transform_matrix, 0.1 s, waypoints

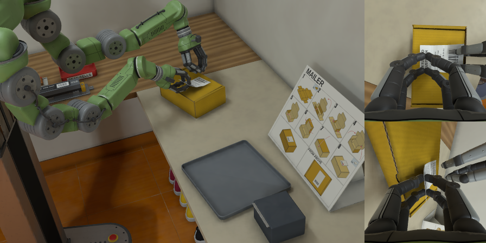R 548 324 115, 65 44 -62, 51 34 79, 0, tips 18 -7 145, 18 5 145, -18 7 146, -18 -5 146. L 611 386 132, 27 -38 -89, -81 -58 0, 0, tips 19 6 146, 18 -7 146, -18 -8 146, -18 5 146. Base. Camera 563 -1337 1134, -2 81 -59, 99 -5 -10
right matrix: -0.556 0.513 0.654 0.548 0.831 0.341 0.438 0.324 0.002 0.787 -0.616 0.115; gripper: 0.000; thumb: 0.018 -0.007 0.145; index: 0.018 0.005 0.145; middle: -0.018 0.007 0.146; ring: -0.018 -0.005 0.146
left matrix: 0.515 -0.814 0.267 0.611 -0.722 -0.580 -0.376 0.386 0.461 0.001 -0.887 0.132; gripper: 0.000; thumb: 0.019 0.006 0.146; index: 0.018 -0.007 0.146; middle: -0.018 -0.008 0.146; ring: -0.018 0.005 0.146
base: 0.000 0.000 0.000

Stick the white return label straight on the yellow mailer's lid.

right matrix: -0.560 0.512 0.651 0.548 0.828 0.344 0.442 0.325 0.002 0.787 -0.617 0.114; thumb: 0.018 -0.001 0.142; index: 0.018 -0.007 0.139; middle: -0.018 -0.004 0.141; ring: -0.018 0.005 0.141
left matrix: 0.509 -0.816 0.272 0.624 -0.719 -0.577 -0.387 0.365 0.473 0.001 -0.881 0.100; thumb: 0.019 0.003 0.145; index: 0.018 -0.003 0.145; middle: -0.018 -0.004 0.145; ring: -0.018 0.002 0.144
